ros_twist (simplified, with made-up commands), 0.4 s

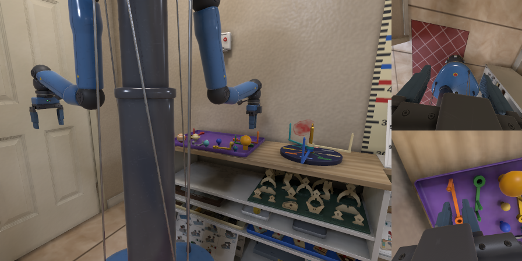R 342 -560 103, 0 0 -100, -75 66 0, 22. L 281 451 165, 2 3 -100, 76 -65 0, 94. Base. Camera -783 -60 339, 97 -15 -21, -16 -99 -1

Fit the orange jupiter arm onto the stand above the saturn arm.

right_twist: {linear: {x: 0.106, y: 0.080, z: -0.083}, angular: {x: 0.01, y: 0.00, z: 0.02}}
right_gripper: {position: 0.022}
left_twist: {linear: {x: 0.000, y: 0.000, z: 0.000}, angular: {x: 0.00, y: 0.00, z: 0.00}}
left_gripper: {position: 0.094}
cmd_vel: {linear: {x: 0.000, y: 0.000}, angular: {z: 0.000}}
